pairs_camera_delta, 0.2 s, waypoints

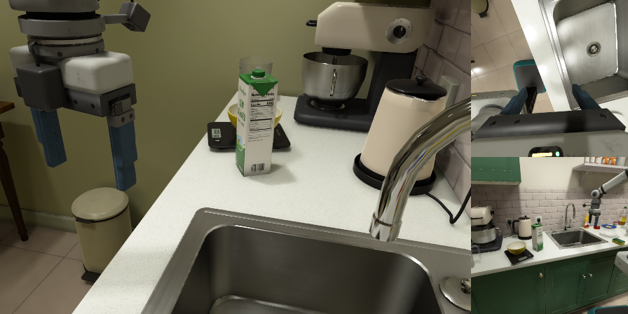R -159 9 385, -4 89 46, 90 23 -37, 91. Camera 1329, 4 -89 -46

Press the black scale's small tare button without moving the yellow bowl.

position x=+1 y=-15 z=+33 grip=-40
